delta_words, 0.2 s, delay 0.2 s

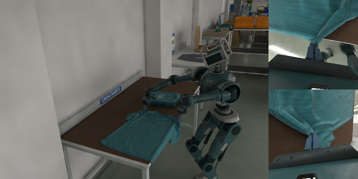R 47 995 1955, -27 74 -61, -42 -66 -62, 2. L 341 1002 1755, -33 90 -30, 50 43 75, 3. Base. Camera 1829, -2 37 93, 100 5 0

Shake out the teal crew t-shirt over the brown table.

R right 8 down 1 away 13 tipaway 1 ccw 1 tipright 2 close 2 L right 9 down 1 away 13 tipaway 1 open 2 B500500500
